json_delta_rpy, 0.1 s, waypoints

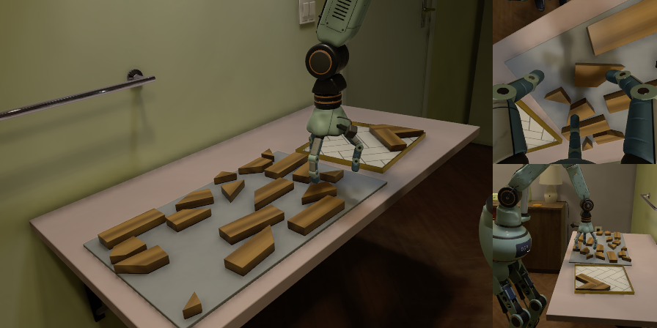R 370 187 69, 1 -1 -100, 52 85 0, 104, tips 0 -60 146, 52 30 147, -52 30 147. Base. Camera -378 674 478, 86 -32 -40, -39 -92 -9

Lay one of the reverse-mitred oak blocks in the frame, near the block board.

{"arm": {"position": {"x": -18.6, "y": 35.4, "z": -13.3}, "rotation": {"roll": 0.5, "pitch": 0.2, "yaw": -1.8}, "grip": 0.74, "thumb": {"thumb_x": 0.0, "thumb_y": -0.4, "thumb_z": 0.3}, "index": {"index_x": 0.3, "index_y": 0.1, "index_z": 0.0}, "middle": {"middle_x": -0.1, "middle_y": -0.1, "middle_z": -0.1}}}
